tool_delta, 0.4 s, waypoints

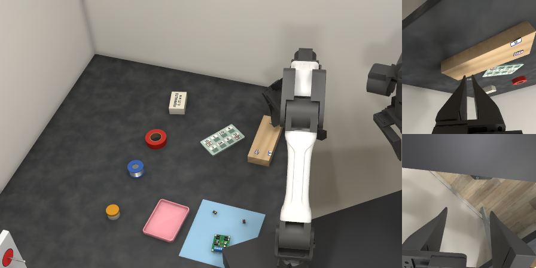R 438 1282 1078, 8 99 -8, -95 5 -32, 75. L 116 1356 1264, -52 80 31, -65 -13 -75, 11. Camera 2192, -5 74 67, 100 7 0

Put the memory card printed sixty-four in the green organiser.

R500500500 L488535511514518543499
